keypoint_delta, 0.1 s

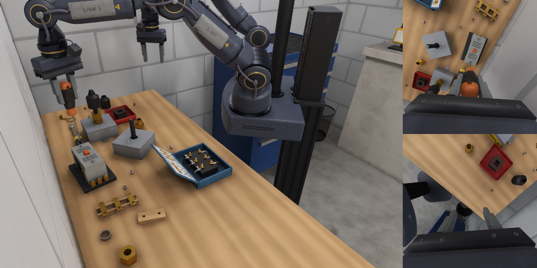R -201 349 1149, 0 100 0, -98 0 18, 62. L -379 325 713, 0 100 1, -59 1 -80, 32. Base. Camera 1425, 0 53 85, 100 0 0

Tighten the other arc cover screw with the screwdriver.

R500500500500499500500500500 L499496499527500522471501478 B500500500
